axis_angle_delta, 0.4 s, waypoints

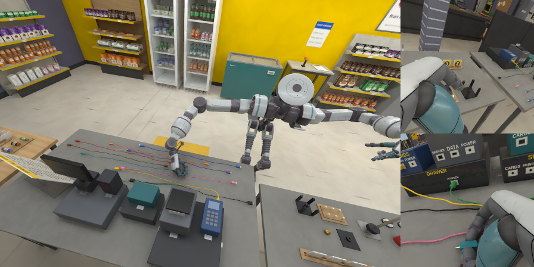R 690 -659 3, 7 71 -70, 100 -9 1, 2, tips 24 41 134, 27 72 136, 8 55 93. L 437 527 343, -20 -74 -64, -97 25 2, 85, tips 21 14 152, 22 -129 153, 8 -54 93. Base. Camera 1333 -504 1013, -74 -9 -67, -20 98 9

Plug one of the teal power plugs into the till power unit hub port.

right position: 0.0 0.0 0.0; rotation: 0.69 0.72 -0.07 0.6; gripper: 0.0; thumb: 0.4 2.5 -1.4; index: 0.5 -2.4 -1.6; middle: 0.0 0.0 -0.5
left position: 0.0 -0.1 0.0; gripper: 8.5; thumb: 0.0 -0.1 0.0; index: 0.0 0.0 0.0; middle: 0.0 -0.1 0.0
base: 0.0 0.0 0.0
